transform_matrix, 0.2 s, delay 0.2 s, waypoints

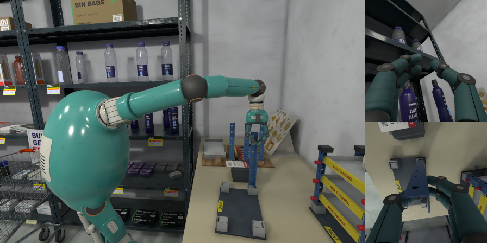R 471 -605 253, 3 -4 -100, 54 -84 5, 0, tips 0 -6 145, 12 7 146, -12 7 146. L 287 250 321, 50 -26 83, -5 -96 -27, 15, tips 0 17 145, 12 -15 146, -12 -15 146. Base. Camera -339 -1003 539, 67 72 -21, 73 -69 -3
right matrix: 0.838 0.544 0.032 0.471 0.545 -0.837 -0.043 -0.605 0.004 0.054 -0.999 0.253; gripper: 0.000; thumb: 0.000 -0.006 0.145; index: 0.012 0.007 0.146; middle: -0.012 0.007 0.146
left matrix: -0.866 -0.050 0.498 0.287 -0.094 -0.961 -0.260 0.250 0.491 -0.272 0.827 0.321; gripper: 0.015; thumb: 0.000 0.017 0.145; index: 0.012 -0.015 0.146; middle: -0.012 -0.015 0.146
base: 0.000 0.000 0.000

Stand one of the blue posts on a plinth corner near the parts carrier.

right matrix: 0.840 0.543 0.023 0.471 0.543 -0.839 -0.034 -0.605 0.001 0.041 -0.999 0.235; thumb: 0.000 0.016 0.130; index: 0.012 -0.013 0.135; middle: -0.012 -0.012 0.135
left matrix: -0.862 -0.050 0.504 0.287 -0.097 -0.960 -0.261 0.250 0.497 -0.274 0.823 0.322; index: 0.012 -0.016 0.146; middle: -0.012 -0.016 0.146
